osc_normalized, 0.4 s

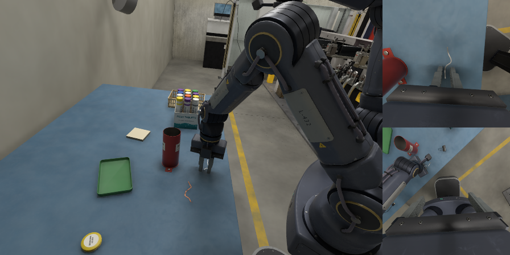R 377 -2 382, 0 0 -100, 0 -100 0, 110. L 455 153 12, 0 0 -100, -92 -39 0, 19. Camera 162 660 504, 51 -70 -50, -77 -63 9

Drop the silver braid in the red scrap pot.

[0.000, 0.000, 0.000, 0.000, 0.000, 0.000, -1.00, 0.000, 0.000, 0.000, 0.002, 0.000, 0.005, 1.00]
